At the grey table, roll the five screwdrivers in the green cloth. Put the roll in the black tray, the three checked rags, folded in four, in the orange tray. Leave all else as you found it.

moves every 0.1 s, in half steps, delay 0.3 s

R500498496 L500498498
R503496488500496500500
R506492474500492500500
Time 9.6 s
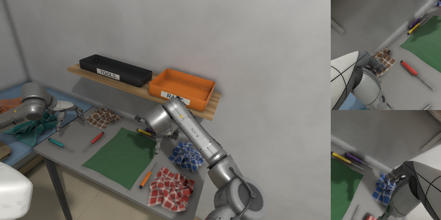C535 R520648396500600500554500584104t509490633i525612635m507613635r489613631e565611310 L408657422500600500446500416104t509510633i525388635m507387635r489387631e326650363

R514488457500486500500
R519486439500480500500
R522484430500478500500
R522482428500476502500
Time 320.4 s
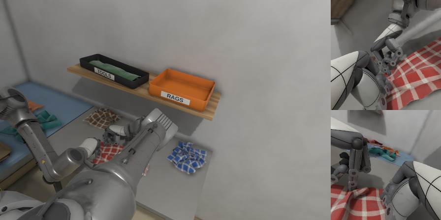C535 R448686421460590485416470545000t523548587i519552634m506547581r489544572e508594354 L444684402505593537487537408000t522452587i519449634m507453580r489457571e364617396

Ri501495498 L500506500
Ri501493498 L500504498
Ri501496498 L500504498i500499500
Ri500496498
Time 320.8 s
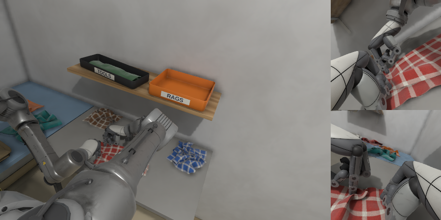C535 R448686421460590485416470545000t523548587i519551634m506547581r489544572e508594354 L444685402505593537487538408000t522452587i519449634m507453580r489457571e364618396

hold
Ri501496498 Li499497501
hold
L499504490
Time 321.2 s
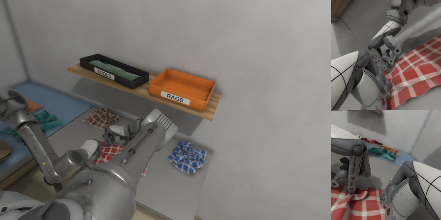C535 R448686421460590485416470545000t522547587i519548633m506547581r489544572e508595354 L444686402505593537488538408000t522453587i519450634m507453580r489457571e364618396

Ri500498499 L498504482
L496504478e506506497
Ri500499499 L496502478
L498502478i500504499
Ri499500500 L498502478i501504499
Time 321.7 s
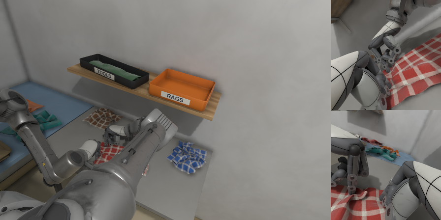C535 R448686421460590485416470545000t522547587i519547633m506547581r489544572e508595354 L444686400505593537488538408000t522452587i518445636m507453580r489457571e365619395

L496502476i501505498
Ri499502501 L496502476
Ri499503501 L498502476i501506498
Ri499504501 L498502476i501507498
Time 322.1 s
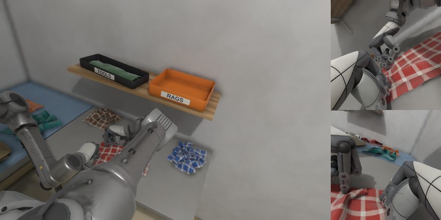C535 R448686421460590485416470545000t522547587i519548633m506547581r489544572e508594354 L443686396505593537488538408000t522452587i518444636m507453580r489457571e365621394

Ri498505502 L498502476i501508498e508506497
Ri498505502 L496502480
L497502486
Ri498505501 L499504492
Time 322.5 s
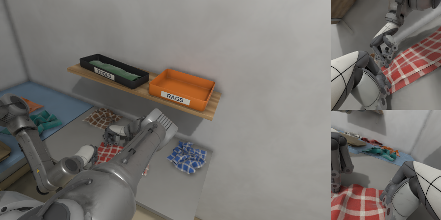C535 R448686421460590485416470545000t523548587i519549633m506547581r489544572e508594354 L442686392505593537488538408000t522452587i518446635m507453580r489457571e366623393

Ri498505501
hold
L498502496
Ri498506502 L498496496
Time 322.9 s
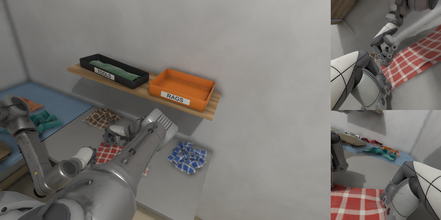C535 R449686420460590485416470545000t522548587i519549634m506547581r489544572e508594354 L442686390505593538488538408000t522452587i519448635m507453580r489457571e366623393

Ri498507502 L500490498
L500480498
Ri498506502 L498472500i500498501
R498498496 L492468505498504502500i499496502
R500490496e506502499 L482470517496508502500e472458522
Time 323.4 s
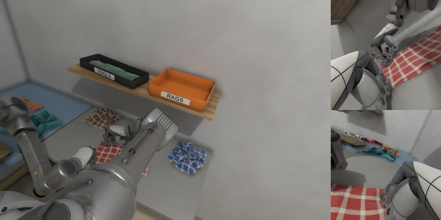C535 R449686421460590485416470545000t523548587i519552634m506547581r489544572e508594354 L442684390505593537487538408000t522452587i519453633m507453580r489457571e366623393

R500480496e514496495 L472472526492512503500e454440526
R505470494i500498499e523490494 L463474533488514505500e436428524
R511466489502498496500i501495499e529482494 L461474537486516505500e428424518
R522470482505494492500 L459474537488518505500e425422513
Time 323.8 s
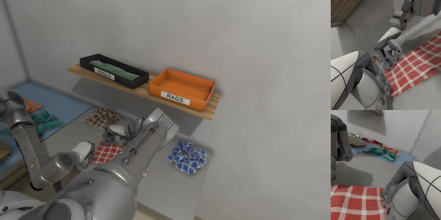C535 R449684420460590485416470545000t523548587i518557636m506547581r489544572e510593354 L439678393506594534482534408000t522452587i519450634m507453580r489457571e360615397

R532474473509488487500i501496499 L459474537488518505500e429420508
R541478465512486483500i500498500 L461474537486518505500
R544480462512484481500 L461474537486516505500
R545480462512484479500 L461474537488516505500
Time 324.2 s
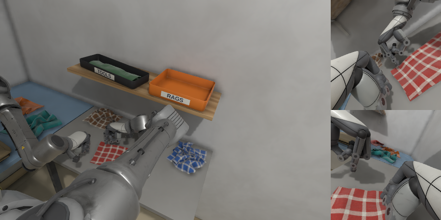C535 R453678418466593487413474541000t523548587i519552635m506547581r489544572e517586352 L430673401506597524470525408000t522452587i519450634m507453580r489457571e346599400

R545478462512484479500 L461474537488518505500
R545478462512484481500 L459474537488518505500e443428483
R544480462512482481500 L461474537488516503500e449428482
R544482462512484481500 L463476535488516503500
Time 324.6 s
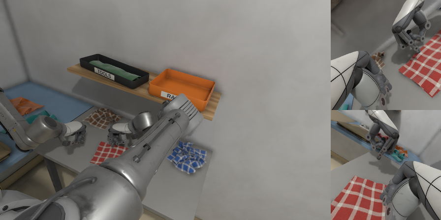C535 R462675411481598492406484529000t523548587i519550634m506547581r489544572e524574350 L422669408504599514458515410000t522452587i519450634m507453580r489457571e331585398

R537484469510486483500 L469478529488514503500
R526488476505490488500 L476484520492510503500
R513492485503494494500 L489490511
L498496502
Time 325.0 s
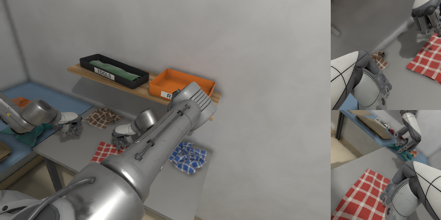C535 R471671404494600500402494518000t523548587i519550634m506547581r489544572e529564346 L414664415503600505448506415000t522452587i519450634m507453580r489457571e322572394

R502498498 L502498498500500500500
hold
hold
Rt499500509i499510503m500500504
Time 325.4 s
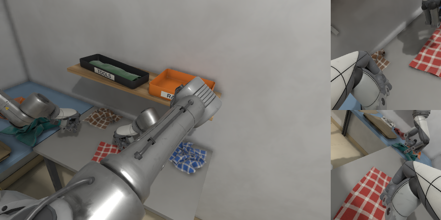C535 R473671402497600501401497515000t523548587i519550634m506547581r489544572e530561346 L413663417502600503446504416000t522452587i519450634m507453580r489457571e320570393

Rt496492531i497530505m499502521r500499514
Rt490468546i502545504m499524544r499509540
Rt488449536i504544499m499557547r497549557 L500498498
Rt491451515i507534496m501555530r499567543
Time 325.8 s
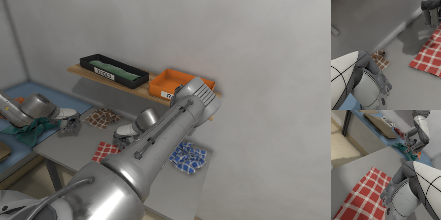C535 R473671402497600500401497515000t521548599i517562637m506546588r489543575e530561346 L413663417502600503446504416000t522452587i519450634m507453580r489457571e320570393

Rt495472500i504521496m501536509r501550517
Rt498489498i503512497m501518501r502523500
Rr501511498
Rm500505500 Li500498501
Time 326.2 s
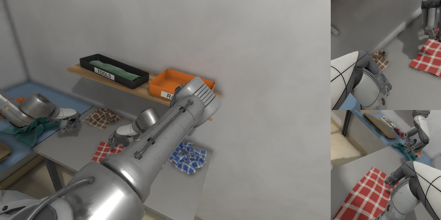C535 R473671402497600500401497515096t509493634i523607636m506604635r488602633e530561346 L413663417502600503446504416000t522452587i519450634m507453580r489457571e320570393

Lt500499507i499489503m500500504r500500501
Lt496506529i497470505m499499521r500502514
Lt491530545i502458504m498477544r498489542
Lt488554536i505457499m500443547r497458556
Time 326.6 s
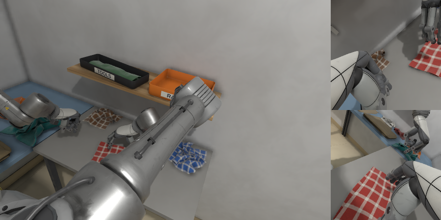C535 R473671402497600500401497515104t509490633i524612635m506612636r489613631e530561346 L413663417502600503446504416000t522452589i519447635m507453581r489457571e320570393

Lt491548517i505469496m499440530r498432542
Lt495530501i505481496m502460509r500442517
Lt498511498m501483500r502474501
Lm501494500r502490498
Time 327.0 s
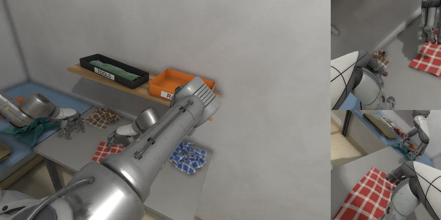C535 R473671402497600500401497515104t509490633i524612635m506612636r489613631e530561346 L413663417502600503446504416092t510503634i522394636m505397635r487406633e320570393

Rt501504501i500498501m500499500r500498500
R500502498t501508501i500495501m500495500r500495500
R500506498t502510501i500492501m500492500r500492500
R500510498500502500500t502510500i501491500m500490500r500490500
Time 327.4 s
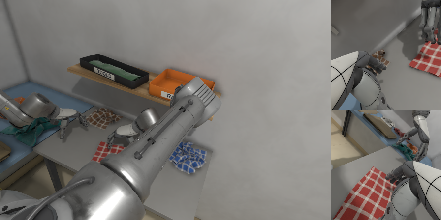C535 R473671402497600500401497515103t509492634i524611635m506612636r489612631e530561346 L413663417502600503446504416104t509510633i525388635m506387635r489387631e320570393

R502514498t502510500i501490500m500489500r500489500
R502516498t502510500i500491500m500489500r500489500
R500516498t502510500i500491500m500489500r500490500
R500514498t502510500i500491500m500489500r500490500
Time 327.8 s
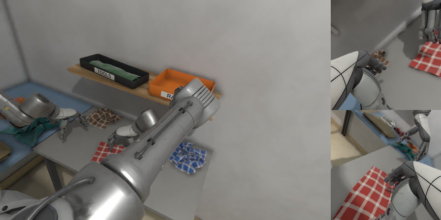C535 R473673403497600500401497516080t511504634i525600636m506601636r489601631e529563346 L413663417502600503446504416104t509510633i525388635m506387635r489387631e320570393

R500514498t500503500i500491500m500495500r500495500
R500514498500502500500t500502500i500497500m500495500r500495500
R500516498t500502500i500497500r500496500
R500514498t500503499i500498499r500497500
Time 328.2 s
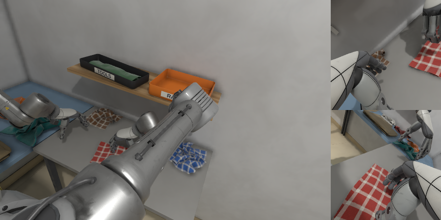C535 R473677403497600500401497516057t513515634i525587636m506588636r489589631e529567347 L413663417502600503446504416104t509510633i525388635m506387635r489387631e320570393

R500514498t501513499i499491499m500496499
R502512498t499500500i500499500m500499500
R502512498i500501500
R500510498
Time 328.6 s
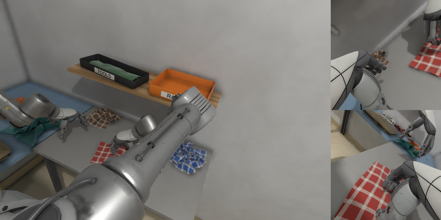C535 R473680403497600500401497517048t514519634i525583635m506585635r489586631e529570347 L413663417502600503446504416104t509510633i525388635m506387635r489387631e320570393

R500510496
R500510496
R502510498
R500508498
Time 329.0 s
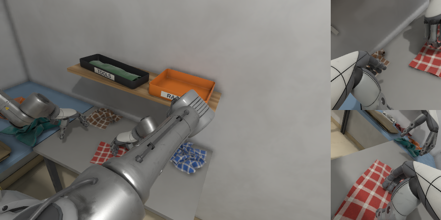C535 R473682403497600500401497517051t513517634i525584635m506584636r489586631e529572347 L413663417502600503446504416104t509510633i525388635m506387635r489387631e320570393

R500506496
R500506496
R500506498
R500508496
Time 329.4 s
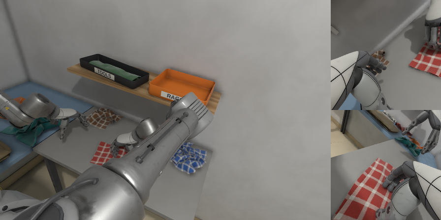C535 R473684403497600500401497517052t513517634i525584635m506584636r489586631e528574347 L413663417502600503446504416104t509510633i525388635m506387635r489387631e320570393

Rt500501500
R502508496
hold
hold
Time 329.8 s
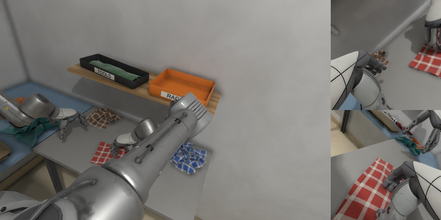C535 R473685403498600500401498517052t513517634i525584635m506584636r489586631e528574348 L413663417502600503446504416104t509510633i525388635m506387635r489387631e320570393

R504508496t500502500i500499500m500498499r500498500
R506508497t501505500i500495500m500494499r500495500
R508508495m500495500
R508508495i500495500m500496500r500495500
R508508495t500503500i500495500m500496500r500495500
R506508495t500502501i500495500m500495500r500495500
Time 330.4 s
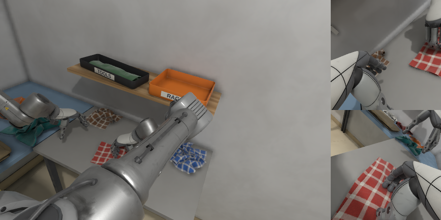C535 R474685403498600500401498517043t514521633i525580635m506580635r489581631e528574347 L413663417502600503446504416104t509510633i525388635m506387635r489387631e320570393

R506508495t500502501i500495500r500495500
R509508493t500502501i500495500m500496500r500495500
R509508493t500503500i500495500m500496500r500495500
R509508493t500502500i500495500m500496500r500495500
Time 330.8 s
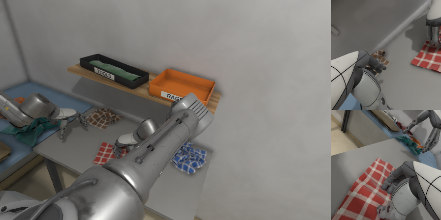C535 R475685403498600500401498517035t514524634i525575635m506575635r489575631e529574347 L413663417502600503446504416104t509510633i525388635m506387635r489387631e320570393

R508508495t500502501i500495500m500496500r500495500
R508508495i500495500m500496500r500495500
R510508495t500502501i500495500m500496500r500495500
R511508493t500503501i500494500m500496500r500495500
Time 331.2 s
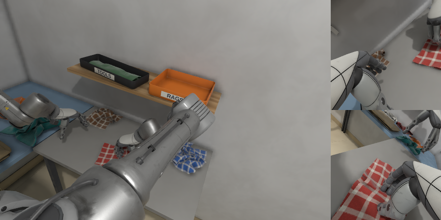C535 R476685403498600500401497517024t515529633i525569636m506570635r489569631e530574346 L413663417502600503446504416104t509510633i525388635m506387635r489387631e320570393

R511508493t500502501i500494500m500496501r500495500
R509508493t500502501i500494500m500496501r500495500
R508508495t500503501i500494500m500495500r500495500
R508508495500500502500t501504500i500493499m500494499r500494500
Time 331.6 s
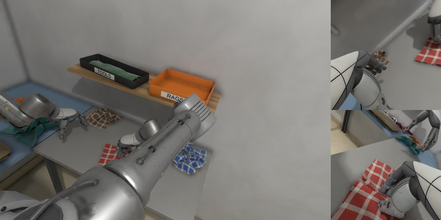C535 R478685403497600500401497517013t516535634i525563636m506565635r489563632e531574346 L413663417502600503446504416104t509510633i525388635m506387635r489387631e320570393

R508508495t501505500i500492499m500494500r500494500
Rt501506500i500498499m500495500r500494500
R505508494t500502499i499499499m500495500r500495499
R503508494i499499499m500494499
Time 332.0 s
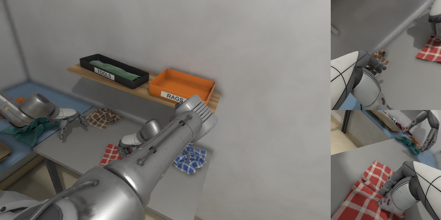C535 R479684402496600500401496517005t516537635i526558636m506559635r489556632e531574345 L413663417502600503446504416104t509510633i525388635m506387635r489387631e320570393

Rm500494499
Rt501509498i500496499m500499499
Rt502518495i499492497m500498498
Rt503525492i497488495m500496497
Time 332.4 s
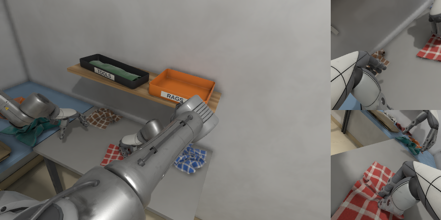C535 R479684402496600500401496517004t516534635i524554636m506554636r489552631e532574345 L413663417502600503446504416104t509510633i525388635m506387635r489387631e320570393

Rt503527491i496486494m500494497
Rt503526491
Rt503526491
Rt503525491
R500506496t503525491
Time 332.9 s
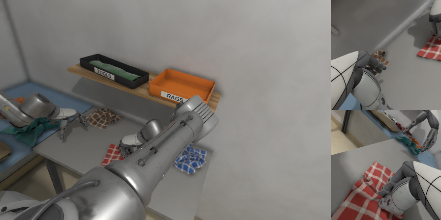C535 R479684402497600500401497517002t516537635i524555636m507556635r489552631e532574345 L413663417502600503446504416104t509510633i525388635m506387635r489387631e320570393

R501502494500502500500t503525491
R499496492500506500500t503525491
R495486490500508500500t503525491
R495476488500510500500t503525491
R493468485500512498500t503525491
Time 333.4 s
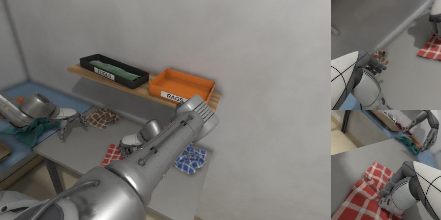C535 R479684402497600500402497518002t516537635i523556636m507556635r489552631e532573345 L413663417502600503446504416104t509510633i525388635m506387635r489387631e320570393

R493468485500512498500t503525491
R493466485500512500500t503525491
R495462488500512500500t503525491
R497458488500514500500t503525491
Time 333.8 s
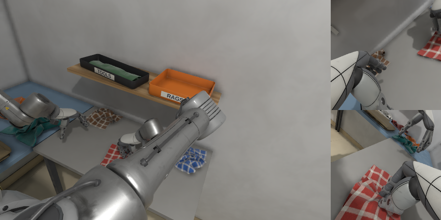C535 R478679399498600501403498526002t516538635i523556636m507556635r489553631e535568343 L413663417502600503446504416104t509510633i525388635m506387635r489387631e320570393

R495454490498514500500t503525491
R495450490498516500500t503525491
R495450490500516498500t503525491
R497452488500516498500t503525491
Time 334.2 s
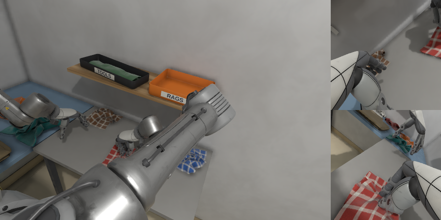C535 R476671398498600500406498535002t516538635i523556636m507556635r489553631e538560340 L413663417502600503446504416104t509510633i525388635m506387635r489387631e320570393

R497450488500514500500t503525491
R497450488500514500500t503525491
R497452490500516500500t503525491
R497454492498516500500t503525491
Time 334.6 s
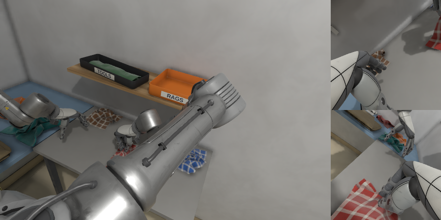C535 R475661396499600500411499545002t516538635i523556636m507556635r489553631e540551336 L413663417502600503446504416104t509510633i525388635m506387635r489387631e320570393

R497456492498516500500t503525491
R499458492500518500500t503525491
R503460492500520500500t503525491
R503470494500516500500t503525491
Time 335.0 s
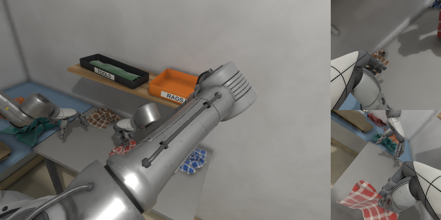C535 R475651394499600500417500555002t516538635i523556636m507556635r489553631e540543333 L413663417502600503446504416104t509510633i525388635m506387635r489387631e320570393

R502476496500512498500t503525491
Rt503525491
R500494498500502500500t503525491
Rt503525491
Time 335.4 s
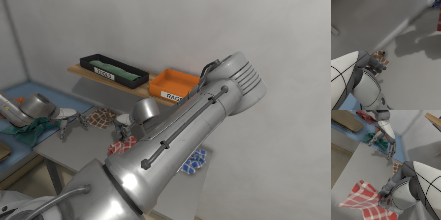C535 R475645394500600500424500565002t516538635i523556636m507556635r489553631e541538330 L413663417502600503446504416104t509510633i525388635m506387635r489387631e320570393

Rt503525491
Rt503525491
Rt503525491
Rt503525491
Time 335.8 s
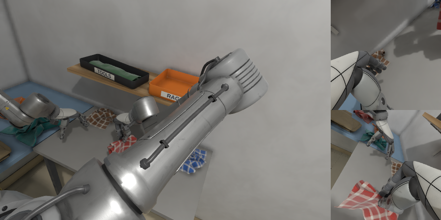C535 R475644394500600500424500565002t516538635i523556636m507556635r489553631e541537330 L413663417502600503446504416104t509510633i525388635m506387635r489387631e320570393

Rt503525491
Rt503525491
Rt503525491
Rt503525491
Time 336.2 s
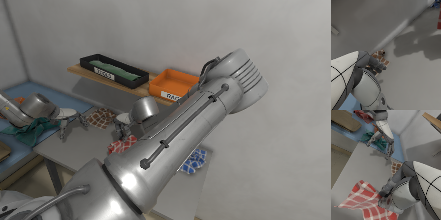C535 R475644394500600500424500565002t516538635i523556636m507556635r489553631e541537330 L413663417502600503446504416104t509510633i525388635m506387635r489387631e320570393

Rt503525491
Rt503525491
Rt503525491i498484494
Rt503525491
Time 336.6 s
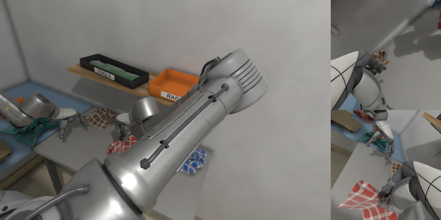C535 R475644394500600500424500565002t516538635i523556636m507556635r489553631e541537330 L413663417502600503446504416104t509510633i525388635m506387635r489387631e320570393

Rt503525491
Rt503526491m499493497
Rt503526491
Rt503526490
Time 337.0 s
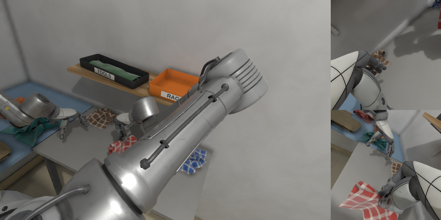C535 R475644394500600500424500565002t516538635i525555636m507556636r489553632e541537330 L413663417502600503446504416104t509510633i525388635m506387635r489387631e320570393

Rt503526490m499492496
Rt503526490
Rt503526490
Rt503526490m500492496
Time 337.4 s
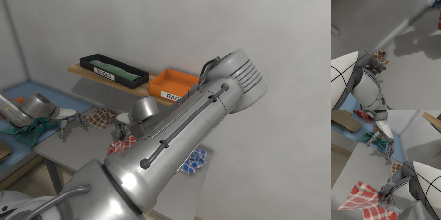C535 R475644394500600500424500565002t516538635i525555636m506556636r489553632e541537330 L413663417502600503446504416104t509510633i525388635m506387635r489387631e320570393

Rt503526490
Rt503526490
Rt503526490
Rt503526490
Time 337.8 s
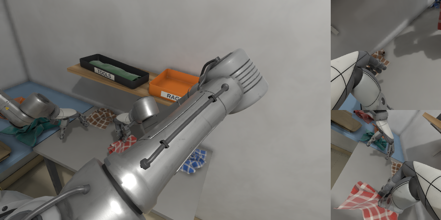C535 R475644394500600500424500565002t516538635i525555636m506556636r489553632e541537330 L413663417502600503446504416104t509510633i525388635m506387635r489387631e320570393

Rt503526490
R502494496500502500500t503526490
R506484495500506500500t503526490
R513468493500512500500t503526490
R519452490498520500500t503526490
